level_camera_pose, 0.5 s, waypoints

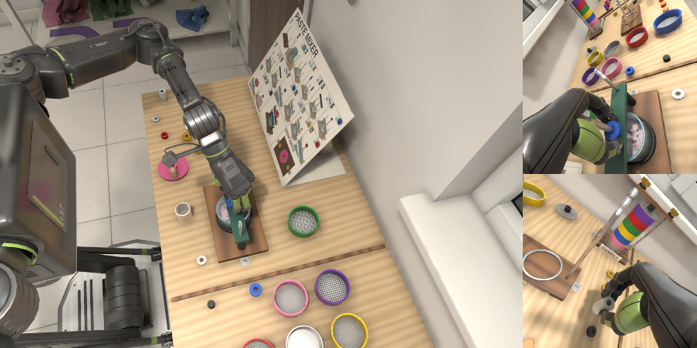R 53 787 -223, 4 100 1, 98 -4 20, 16, tips 14 31 124, 24 61 125, 7 62 125, -10 42 57, -22 41 52. L -54 813 427, 2 100 -1, -66 2 75, 25, tips 15 -26 124, 23 -66 125, 7 -66 125, -10 -43 56, -22 -42 50. Base. Camera 916, 2 85 53, 100 -2 0
R513697194504600501598496520016t500500500i500500500m500500500r500500500l500500500 L486703357502600499434502575025t500500500i500500500m500500500r500500500l500500500 B500500500

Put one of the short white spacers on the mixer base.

R501676205503600501592497538001t501508498i499497499m499496498l500500499 L486701357502600499434502575048t501513501i500489500m500490500r500501507l501503506
